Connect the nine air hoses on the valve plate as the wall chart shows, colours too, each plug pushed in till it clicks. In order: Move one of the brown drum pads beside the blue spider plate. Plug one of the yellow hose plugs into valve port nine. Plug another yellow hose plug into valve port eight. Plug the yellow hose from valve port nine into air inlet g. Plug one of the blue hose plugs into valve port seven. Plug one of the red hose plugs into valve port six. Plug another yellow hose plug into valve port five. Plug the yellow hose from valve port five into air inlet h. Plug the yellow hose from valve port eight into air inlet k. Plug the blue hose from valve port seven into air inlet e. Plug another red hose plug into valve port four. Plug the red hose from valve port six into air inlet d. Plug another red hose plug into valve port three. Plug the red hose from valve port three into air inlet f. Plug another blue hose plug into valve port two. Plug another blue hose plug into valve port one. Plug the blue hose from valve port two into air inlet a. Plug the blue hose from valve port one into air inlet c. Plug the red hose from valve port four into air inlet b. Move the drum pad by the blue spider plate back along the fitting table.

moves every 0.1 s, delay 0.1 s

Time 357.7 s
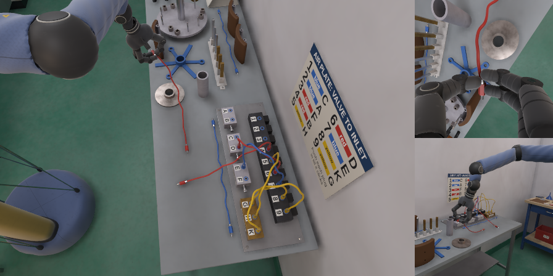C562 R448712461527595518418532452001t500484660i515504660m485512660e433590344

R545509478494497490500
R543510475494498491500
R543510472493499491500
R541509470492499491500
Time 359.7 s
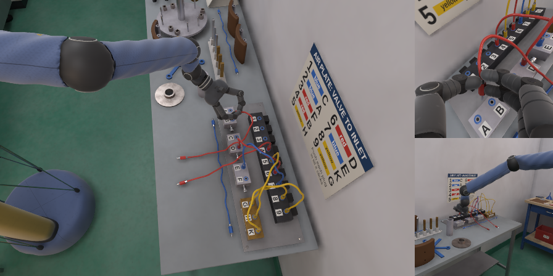C562 R537733399574556463440529425001t500484660i515504660m485511660e432612354

R523490496482500487500
R520495492482499487500
R518504484482497488500
R516513475482496488500
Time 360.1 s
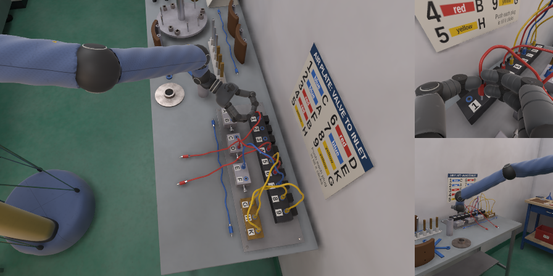C562 R550730396581532450444517419001t500484660i515504660m485511660e429627365

R515517471485496490500
R515516472488496492500
R515511475492497494500
R514506480
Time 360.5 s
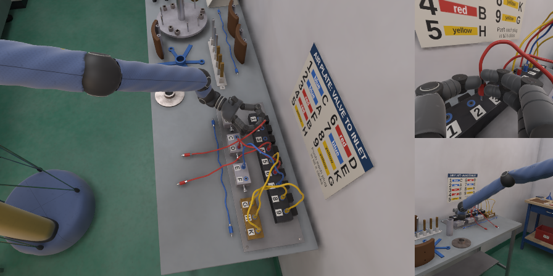C562 R559738384586507450449504414001t500484660i515503660m485511660e423643372

R511501486499499499500
hold
hold
hold
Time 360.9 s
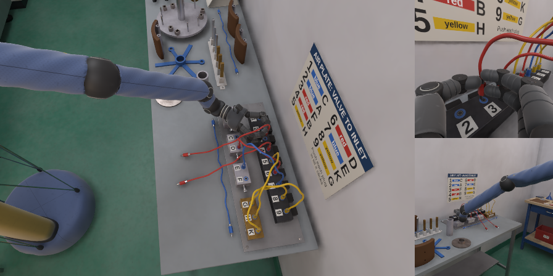C562 R563739380587505450450503413001t500484660i515503660m485511660e422646373

hold
hold
hold
R498497497
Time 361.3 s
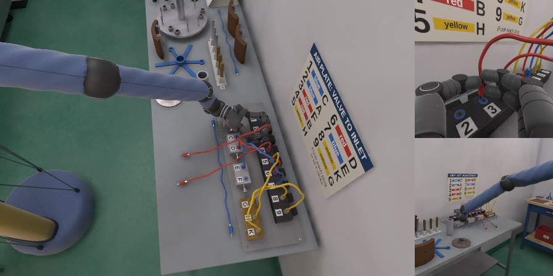C562 R563739380587505451450504413001t500484660i515503660m485511660e422646373

R497496497
hold
hold
hold
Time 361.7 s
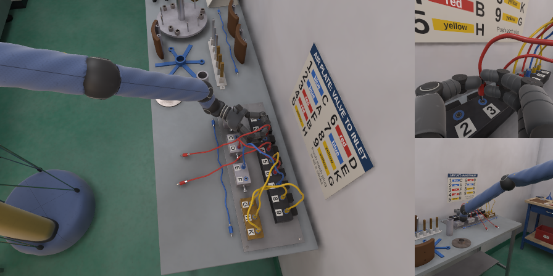C562 R562739379587505451450504413001t500484660i515503660m485511660e423645373

R498500498500500499500
R497501497499500498500
R497501497499500498500
R499501497
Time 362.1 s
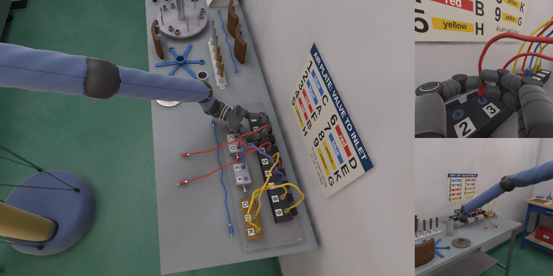C562 R562740379587503451451504413001t500484660i515503660m485511660e422647374

R499501498
R498500499
R498499498
R498499498
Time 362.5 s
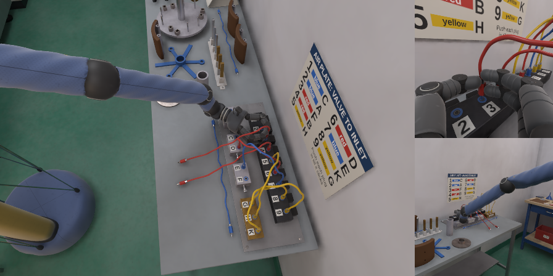C562 R563741379587502451451504413001t500484660i515503659m485511660e420649375

R498499498
R497499498
R496499499
R496500499
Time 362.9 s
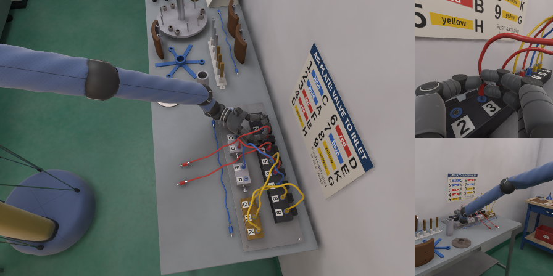C562 R563742379587502451451504413001t500484660i515503659m485511660e420650376

hold
hold
R497499499
Rt500514491i500491495m500490495
R497501499t500519487i500487492m500486492
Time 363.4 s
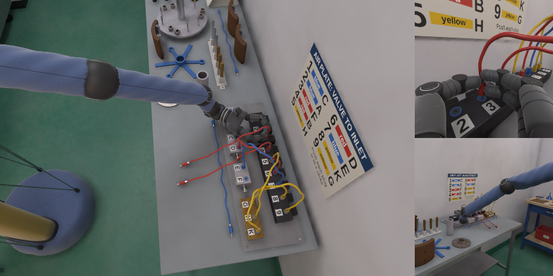C562 R563742379587502451451504413001t500484660i515503659m485511660e420651376

R496503499500500501500t500520486i500486491m500485491
R495505500500500502500t500520486i500486491m500484491
R496507500501500502500t500520486
R495507500501500503500i500486491
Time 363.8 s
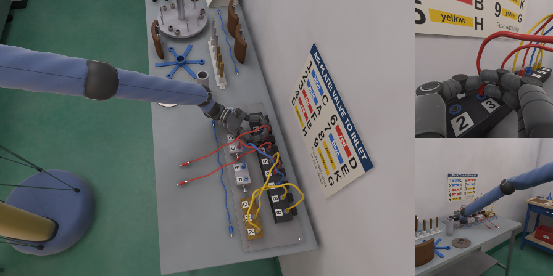C562 R563743378587503450450503413000t500485660i515503659m485511660e419652376

R494509501
hold
R495508501500499502500
Rt500521485m500484490
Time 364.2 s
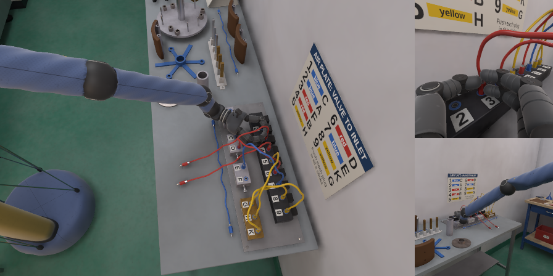C562 R562745378587505450450503413000t500484661i515502659m485511661e418653377

R495504500
hold
hold
R497500500500500499500
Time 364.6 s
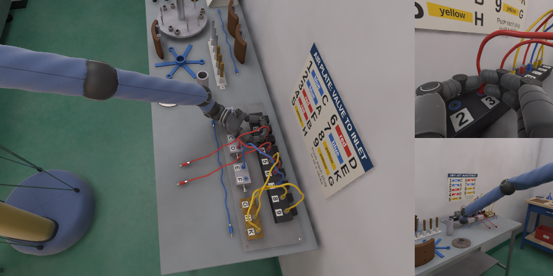C562 R562745378587505451451503413000t500484661i515502659m485511661e419652376

R498497499499500497500
R498496498
Rt500521486
R497498498500500499500t500515490i500494495m500490494
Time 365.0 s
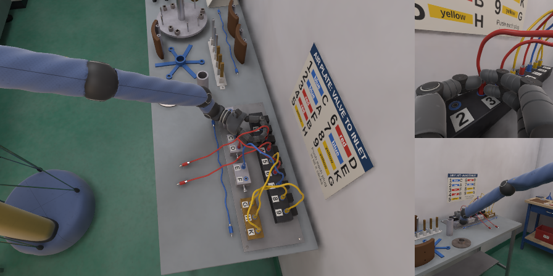C562 R563745379587503451451504413000t500484661i515502659m485511661e418654377

R497499498t500503495i500507499m500501497
Rt500495498i500517500m500509499
Rt500493499i500517501m500510500
Rt500493500i500514501m500509501
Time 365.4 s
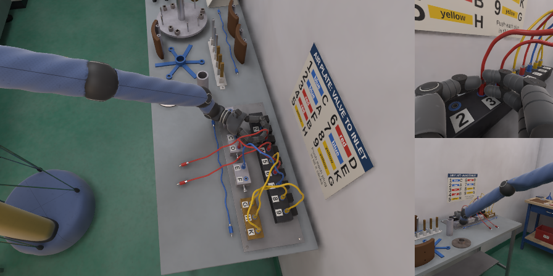C562 R563745378587502451451504413005t500483659i515509659m485513659e418654378

R496498499t500496500i500505501
R491498501t500499499
R486498504500500500500t500501500
R478496509501500502500
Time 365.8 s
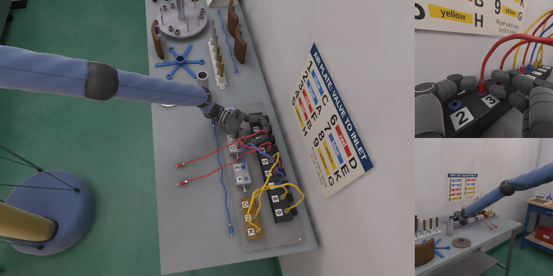C562 R561745379587503451451504413022t500477658i515521660m485521660e420651375

R471493513503501504500m500499500
R468486514505501508500
R468483514506501511500
R480486508504501508500
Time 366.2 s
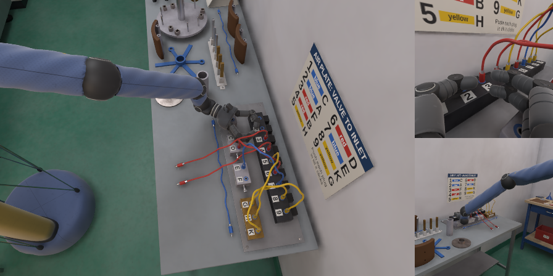C562 R551743385587512452451504413020t500478659i515521660m485521660e425640368

R492494502
hold
hold
hold
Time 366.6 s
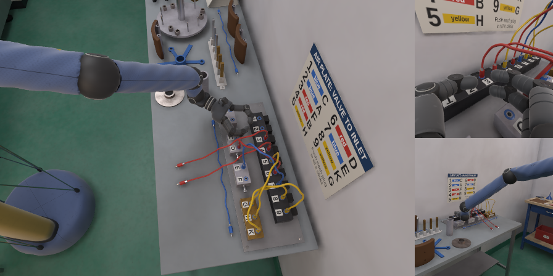C562 R546740388586520452451504413020t500478659i515521660m485520660e427634365

hold
hold
R498497498
hold
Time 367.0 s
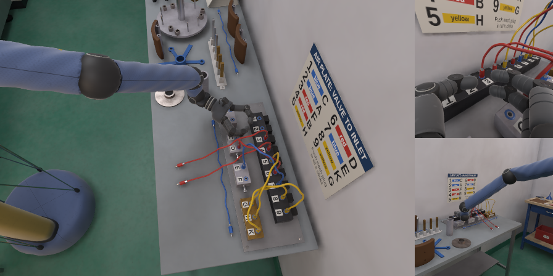C562 R546740388585520452450504413020t500478659i515521660m485520660e427634365

R498498499
hold
hold
R488485501500496505500
R477473502500492511500
